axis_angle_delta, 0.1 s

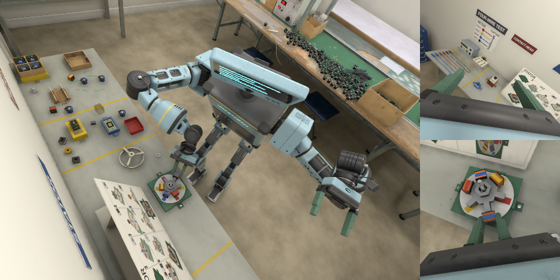R 473 -37 40, 52 15 -84, 29 -96 0, 25. L 426 478 388, 93 17 -32, 25 -94 22, 110. Base. Camera 878 191 968, -57 -20 -79, -59 77 23

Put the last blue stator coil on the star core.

right position: 1.0 0.3 0.0; gripper: 0.0
left position: 0.0 0.0 0.0
base: 0.0 0.0 0.0
